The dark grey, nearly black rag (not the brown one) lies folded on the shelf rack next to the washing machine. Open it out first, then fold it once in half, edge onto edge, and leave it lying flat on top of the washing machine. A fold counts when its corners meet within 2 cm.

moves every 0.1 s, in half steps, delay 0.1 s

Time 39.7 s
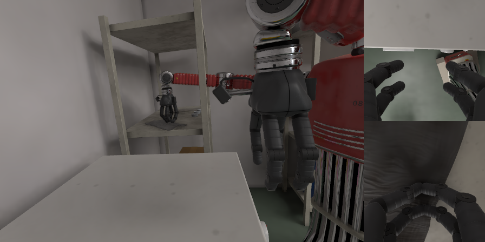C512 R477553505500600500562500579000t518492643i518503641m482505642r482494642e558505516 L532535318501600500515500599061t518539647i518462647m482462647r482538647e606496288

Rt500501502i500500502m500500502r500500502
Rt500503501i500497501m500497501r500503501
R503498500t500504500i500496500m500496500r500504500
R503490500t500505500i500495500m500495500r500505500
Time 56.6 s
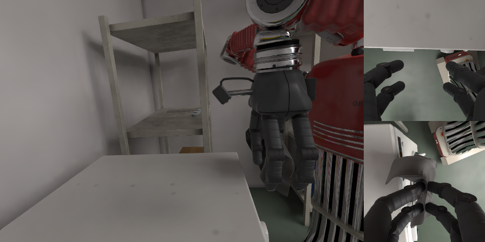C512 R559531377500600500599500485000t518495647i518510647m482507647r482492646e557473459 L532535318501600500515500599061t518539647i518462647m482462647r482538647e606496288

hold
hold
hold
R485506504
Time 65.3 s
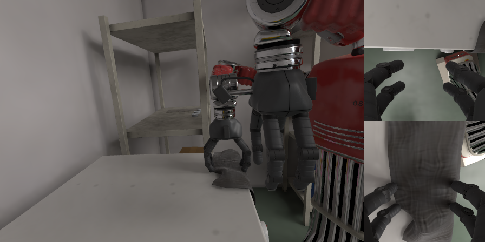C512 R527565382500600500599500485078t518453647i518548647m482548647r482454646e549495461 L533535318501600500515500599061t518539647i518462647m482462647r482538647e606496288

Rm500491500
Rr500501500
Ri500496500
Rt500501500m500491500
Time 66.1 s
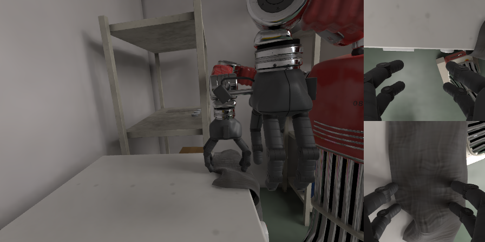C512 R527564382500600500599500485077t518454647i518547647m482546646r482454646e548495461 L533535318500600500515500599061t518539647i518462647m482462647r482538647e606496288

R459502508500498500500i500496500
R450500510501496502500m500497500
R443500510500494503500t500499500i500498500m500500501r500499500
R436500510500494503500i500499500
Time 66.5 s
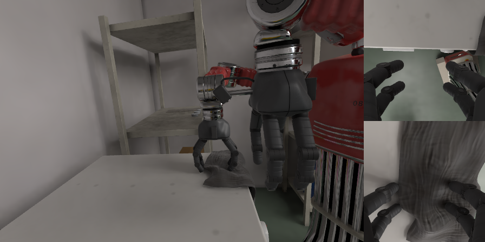C512 R519564383501600500599499486073t518455646i518544646m482540646r482455646e548496460 L533535318501600500515500599061t518539647i518462647m482462647r482538647e606496288

R436500510501494502500m500502501
R438500511501494502500m500502500
R437500512501494502500i500501500m500501500
R436500510500492503500i500502500m500501500
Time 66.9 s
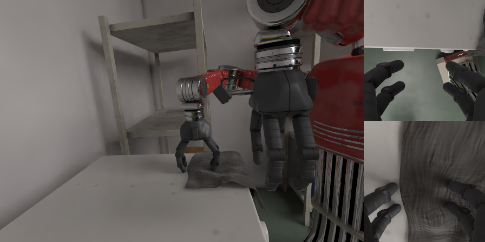C512 R504565386501600500600499491074t518454646i518544646m482544647r482454646e548500456 L533535318500600500515500599061t518539647i518462647m482462647r482538647e606496288

R438500511501492504500
R444498509i500502500
R452498508501496502500
R466498505501496502500
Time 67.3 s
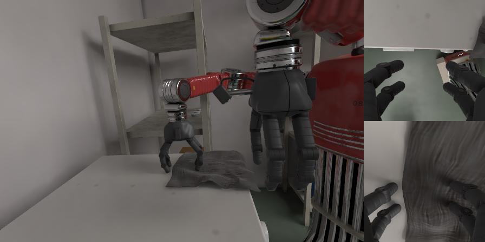C512 R492565388501600500600499495076t518454646i518546646m482546647r482454646e550503447 L532535318501600500515500599061t518539647i518462647m482462647r482538647e606496288

R484498502
hold
hold
Rm500498500
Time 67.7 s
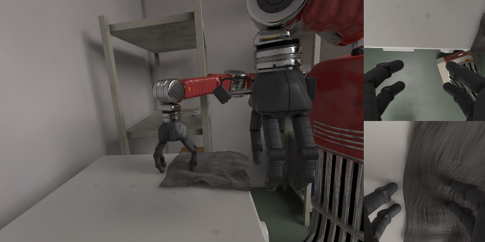C512 R489565389501600500600499497076t518454646i518546646m482546647r482454646e551506442 L532535318501600500515500599061t518539647i518462647m482462647r482538647e606496288

hold
R504496502
R511488502
R522482503500502500500
R537480503498504501500m500501500
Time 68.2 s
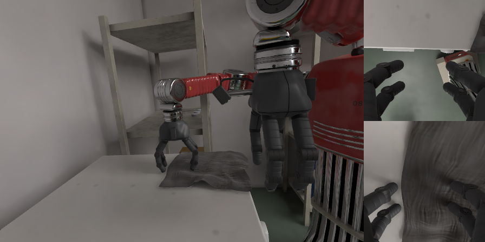C512 R490564389500600500600500497076t518454646i518546646m482545647r482454646e551505444 L532535318501600500515500599061t518539647i518462647m482462647r482538647e606496288

R547486503498508501500
R554492505500510500500
R551500505502510499500
R540506503500508500500
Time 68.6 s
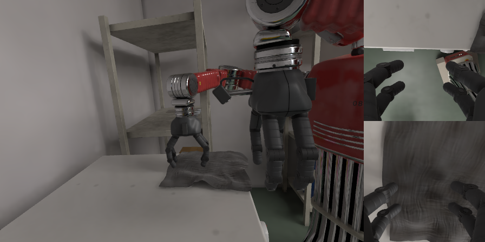C512 R500562389500600500600500491076t518454646i518546646m482545647r482454646e548500455 L532535318501600500515500599061t518539647i518462647m482462647r482538647e606496288

R526512501
R516514501
R507512500
hold
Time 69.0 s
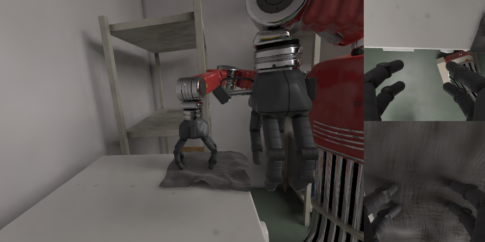C512 R504564390499600500599501488076t518454646i518546646m482545646r482454646e548499459 L532535318501600500515500599061t518539647i518462647m482462647r482538647e606496288

R497504500
R492504499502498499500
R482502496500496500500m500501500
R471502494500492500500
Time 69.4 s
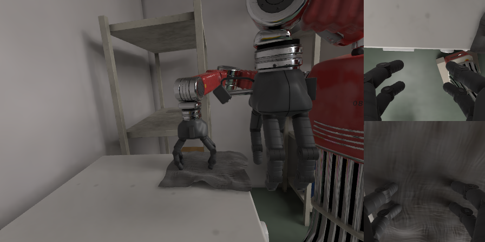C512 R503565389500600500599500489077t518454646i518547646m482547646r482455646e548500459 L533535318501600500515500599061t518539647i518462647m482462647r482538647e606496288

R464502495501490502500i500499500
R461502494501490502500i500498501m500499501r500498501
R462502493501492502500
R468502494500492500500
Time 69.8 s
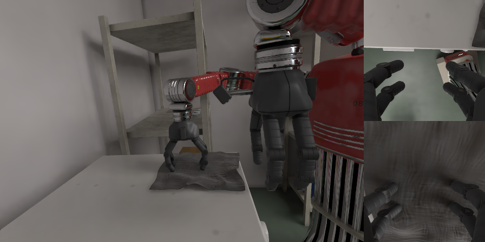C512 R496565388500600500600500495077t518454646i518547647m482548647r482455646e549502452 L533535318501600500515500599061t518539647i518462647m482462647r482538647e606496288

R478502497m500498500
R488502501i500497500m500498500
Rm500498500r500498500
Rm500499500
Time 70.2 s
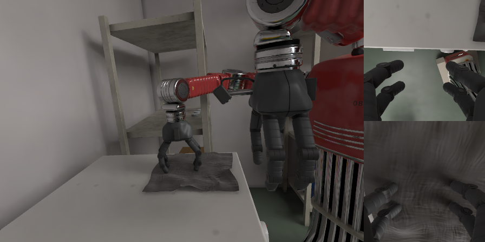C512 R492565387500600500600500498077t518454646i518546647m482546647r482454647e550504445 L533535318501600500515500599061t518539647i518462647m482462647r482538647e606496288

hold
R503494500
R510480500
R524460499i500500499
R541446502501502502500i500501500r500501500
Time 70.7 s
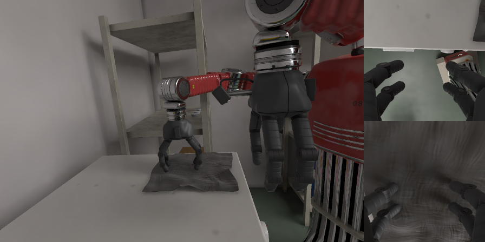C512 R493562387500600500600500498075t518454646i518545647m482546647r482453647e550503446 L532535318501600500515500599061t518539647i518462647m482462647r482538647e606496288

R561442502500506500500
R578444502500508500500
R590448501500510500500e502448550 L500498503
R597448500499510498500e507446542 L494496509
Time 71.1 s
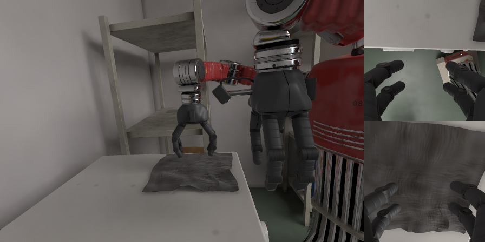C512 R506551387499600500600501494076t518454646i518546647m482546647r482454647e549494456 L532535318501600500515500599061t518539647i518462647m482462647r482538647e606496288

R598452502499512498500e510452540 L484496522500500503500
R599456509500514497500e510462540 L469496538501500504500
R597454520500518497500 L453494555502500506500
R595460534500520497500 L444492566500500507500
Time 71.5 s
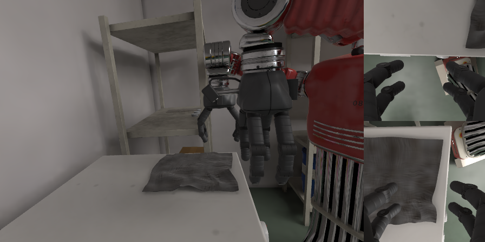C512 R524543388499600500599501486076t518454646i518546647m482546647r482454647e551484466 L528535322499600500515500599061t518539647i518462647m482462647r482538647e602495291

R592462544500522500500 L440492574500500507500
R589466553500524500500 L442494580500500507500
R582470561500526497500 L451494581502500509500
R576472568500528497500 L457494587500500510500
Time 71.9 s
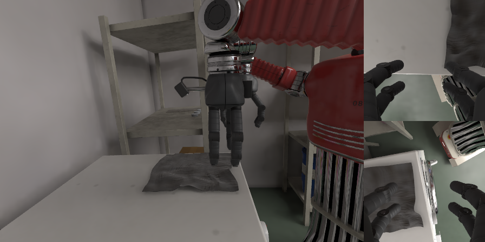C512 R546534398499600500595501468076t518454646i518546647m482546647r482454647e555476478 L515534340494600501515500599061t518539647i518462647m482462647r482538647e591494304

R566476578500530497500 L461494591500500510500
R555482591500532497500 L463494595502500509500
R544486597500532497500e536490593 L465494593502500509500
R538488599500532500500 L465496593502500509500
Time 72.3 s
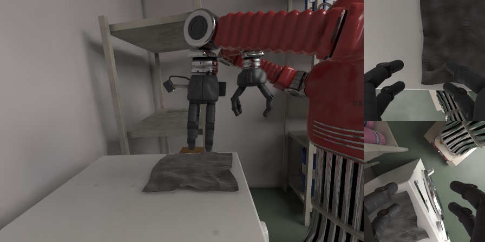C512 R559530415500600500585500448076t518454646i518546647m482546647r482454647e560472495 L506533359488599502515500599061t518539647i518462647m482462647r482538647e584493317

R534490589500530500500 L466494592502500509500
R529492576502526499500 L465494591502500509500
R520494550502516499500 L468496581502500509500
R509494523502508499500 L474496566500500507500
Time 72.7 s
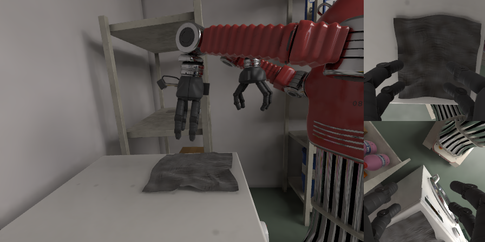C512 R565529433499600500573500432076t518454646i518546647m482546647r482454647e568472513 L498533378483599503515500599061t518539647i518462647m482462647r482538647e578493334

L483496547499500506500
L494496522501500504500
R502498499
L502496499
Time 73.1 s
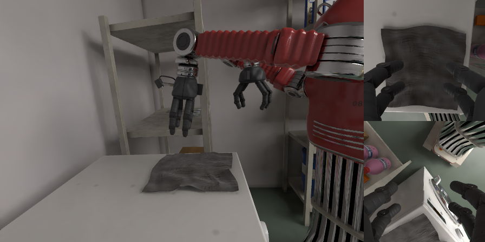C512 R566529434500600500572500431076t518454646i518546647m482546647r482454647e570472516 L495533387480598503515500599061t518539647i518462647m482462647r482538647e576493345

hold
hold
L506518498499500496500
L512542496497500490500
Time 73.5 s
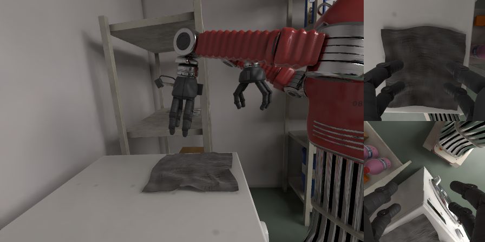C512 R566529434500600500572500431076t518454646i518546647m482546647r482454647e570472516 L495533387480598503515500599061t518539647i518462647m482462647r482538647e576493345

L516564498498500484500
L519572499497500482500
L520578497497500482500
L519576496498500484500
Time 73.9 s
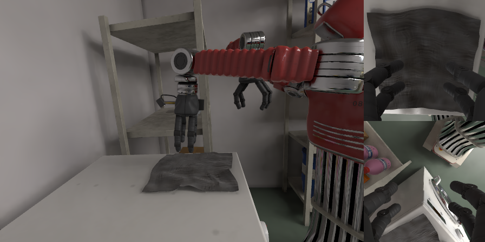C512 R566529434500600500572500431076t518454646i518546647m482546647r482454647e570472516 L498547386491600501515500599061t518539647i518462647m482462647r482538647e575499345

L515564496498500487500
L512552499498500491500
L507536500499500496500
L504526499
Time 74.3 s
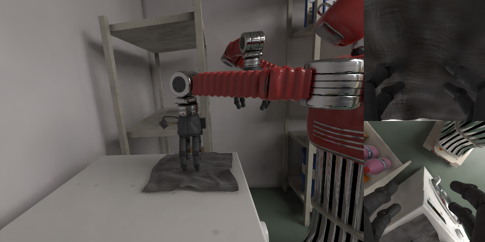C512 R566529434500600500572500431076t518454646i518546647m482546647r482454647e570472516 L501561385500600500515500599061t518539647i518462647m482462647r482538647e574506346

L502518499
L501512502
L501506502
hold
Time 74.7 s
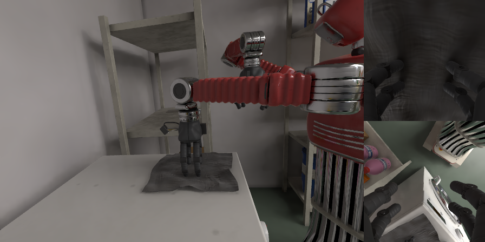C512 R566529434500600500572500431076t518454646i518546647m482546647r482454647e570472516 L502564385500600500515500599062t518539647i518461647m482461647r482538647e573509346

Lr500501500
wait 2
L500504500
L500502500t500498500i500502500m500502500r500499501
Lt500495500i500505500m500505500r500495500
hold
Lt500495500i500505500m500505500
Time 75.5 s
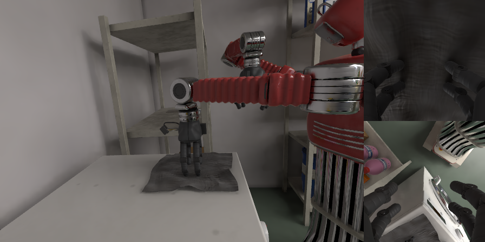C512 R566529434500600500572500431076t518454646i518546647m482546647r482454647e570472516 L501564385500600500515500599059t518537647i518462647m482462647r482538646e573509346

Lt500495500i500505500m500505500r500495500
Lt500495500i500505500m500505500r500495500
Lt500494500i500505500m500505500
Lt500494500i500505500m500505500r500495500
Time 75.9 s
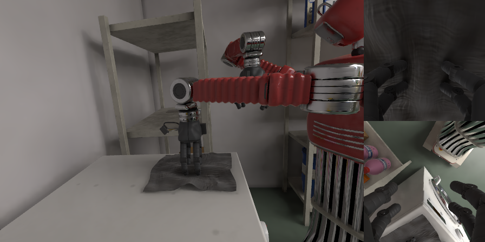C512 R566529434500600500572500431076t518454646i518546647m482546647r482454647e570472516 L501564385500600500515500599048t518531647i518467647m482467647r482532646e573509346

Lt500494500i500505500m500505500r500495500
Lt500494500i500505500m500505500
Lt500494500i500505500m500505500r500496500
Lt500494500i500505500m500505500r500496500
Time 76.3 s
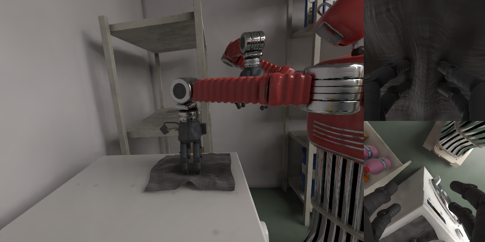C512 R566529434500600500572500431076t518454646i518546647m482546647r482454647e570472516 L501564385500600500515500599037t518525647i518472647m482472647r482527646e573509346

Lt500494500i500505500m500505500r500496500
Lt500494500i500505500m500505500r500496500
Lt500494500i500505500m500505500r500496500
Lt500494500i500505500m500505500r500496500
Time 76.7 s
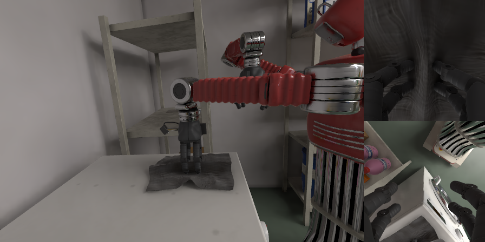C512 R566529434500600500572500431076t518454646i518546647m482546647r482454647e570472516 L501564385500600500515500599024t518518647i518478647m482477647r482523646e573509346

Lt500495500i500505500m500505500r500496500
Lt500495500i500505500m500505500r500496500
L502500499t500495500i500505500m500505500r500496500
Lt500495500i500505500m500505500r500496500
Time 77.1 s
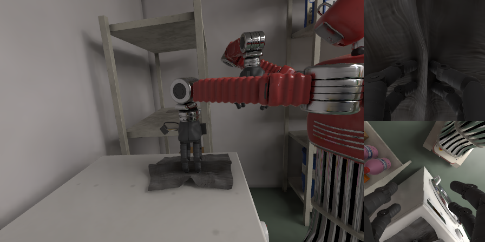C512 R566529434500600500572500431076t518454646i518546647m482546647r482454647e570472516 L501564385500600500515500599013t518511647i518483647m482482646r482518646e573509346

Lt500495500i500505500m500505500r500496500
Lt500495500i500505500m500505500r500496500
Lt500495500i500505500m500505500r500496500
Lt500494500i500505500m500505500r500496500
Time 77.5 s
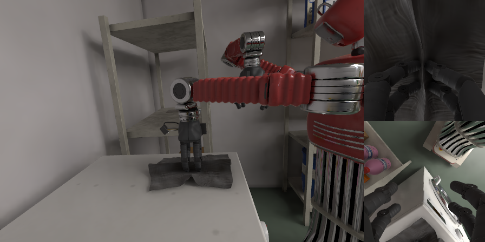C512 R566529434500600500572500431076t518454646i518546647m482546647r482454647e570472516 L501564385500600500515500599003t518506647i518488647m482488647r482514646e573509346

Lt500496500i500506500m500505500r500496501
L502502499t500499499i500507499m500505500r500496500
Li500503499m500506500r500495500
Lm500506500r500494500
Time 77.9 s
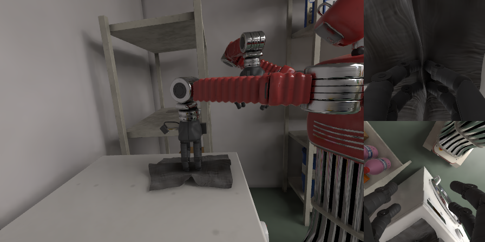C512 R566529434500600500572500431076t518454646i518546647m482546647r482454647e570472516 L501564385500600500515500599001t518506648i518489648m482492647r482510647e573509346

Lm500507499
Lm500502499r500496499
Lt500485493i500521490m500521489r500480489
Lt500473484i500537476m500538474r500463475
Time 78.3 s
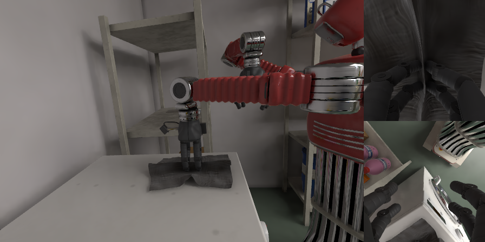C512 R566529434500600500572500431076t518454646i518546647m482546647r482454647e570472516 L501564385500600500515500599001t518506647i518489647m482492648r482509648e573509346

L501500502t500465474i500547462m500548459r500453461
L501490502m500547460r500454462
L501474502t500466475
L503458500
L503450500
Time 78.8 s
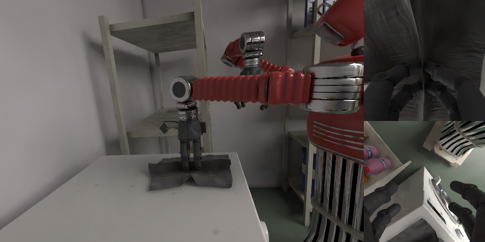C512 R566529434500600500572500431076t518454646i518546647m482546647r482454647e570472516 L501562385500600500515500599000t518505647i518490647m482493647r482508647e573508346

L501456502
R501498502 L501462502
L503478500
L502490499
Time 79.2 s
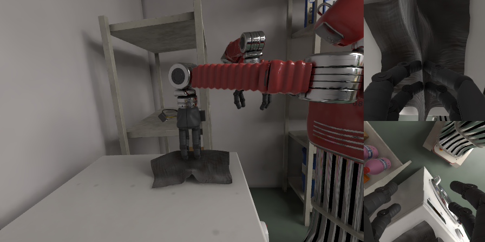C512 R566529434500600500572500431076t518454646i518546647m482546647r482454647e570472516 L501554385500600500515500599000t518505647i518490647m482493647r482508647e574503348

hold
hold
hold
hold
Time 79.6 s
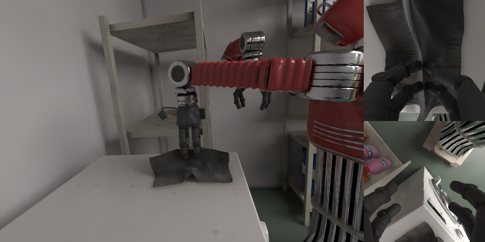C512 R566529434500600500572500431076t518454646i518546647m482546647r482454647e570472516 L501553385500600500515500599000t518505647i518490647m482493647r482508647e574503348

hold
hold
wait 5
L502476499
L502456496500498500500
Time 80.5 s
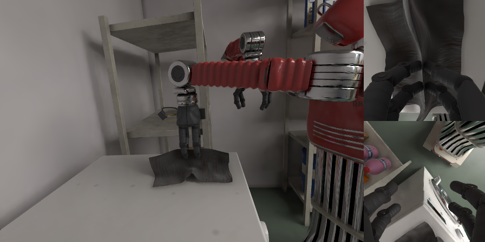C512 R566529434500600500572500431076t518454646i518546647m482546647r482454647e570472516 L501553385500600500515500599000t518505647i518490647m482493647r482508647e574503348

L499444486500496500500
L499448471
L495456449500496500500
L496470434
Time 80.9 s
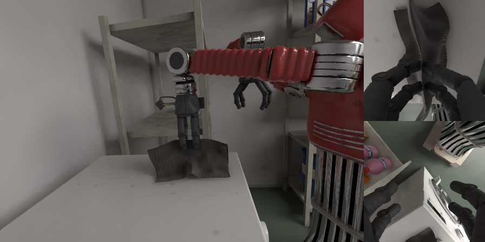C512 R566529434500600500572500431076t518454646i518546647m482546647r482454647e570472516 L501545383500600500513500599000t518505647i518490647m482493647r482508647e575498349

L494486422
L493500420
L492516422
L492526422
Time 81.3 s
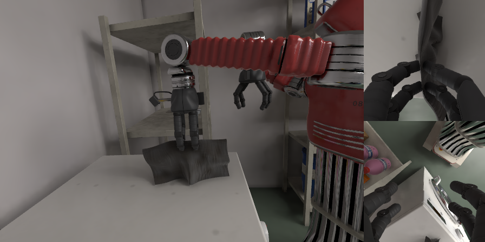C512 R566529434500600500572500431076t518454646i518546647m482546647r482454647e570472516 L499540367500600500512500599000t518505647i518490647m482493647r482508647e576497342

L494536425
L495546429
L494552435
L495552439
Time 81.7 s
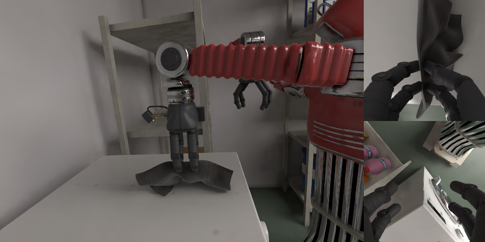C512 R566529434500600500572500431076t518454646i518546647m482546647r482454647e570473516 L497548351500600500512500599000t518505647i518490647m482493647r482508647e576501333

L494552442
L496548451
L497538462
L499526476
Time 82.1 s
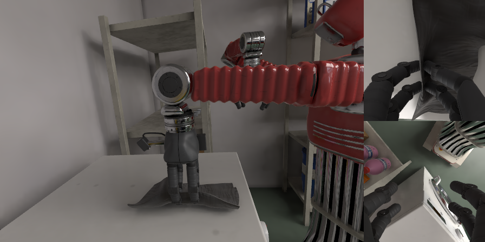C512 R566529434500600500572500431076t518454646i518546647m482546647r482454647e570473516 L496560338500600500512500599000t518505647i518490647m482493647r482508647e577507329

L500512487
hold
hold
hold
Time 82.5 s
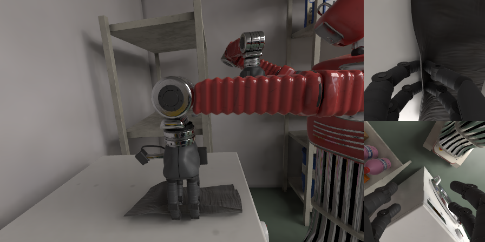C512 R566529434500600500572500431076t518454646i518546647m482546647r482454647e570472516 L495564335500600500512500599000t518505647i518490647m482493647r482508647e577509328

Lt500470479i500543468m500543466r500458468
Lt500488490i500524485m500523484r500477485
Lt500509498i500498497m500496497r500503497
Lt500517500i500488500m500485500r500514500
Lt500517501i500484501m500483500r500516501
Lt500512502i500487502m500486502
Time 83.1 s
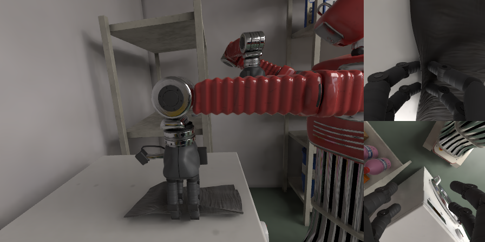C512 R566529434500600500572500431076t518454646i518546647m482546647r482454647e570473516 L495564335500600500512500599014t518516645i518486645m482486645r482514645e577509328

Lt500503501i500495501m500495501r500506501
Lr500501500
L502488499t500503500i500496500m500496500r500504500
L501474494t500508500i500492500m500493500r500507500
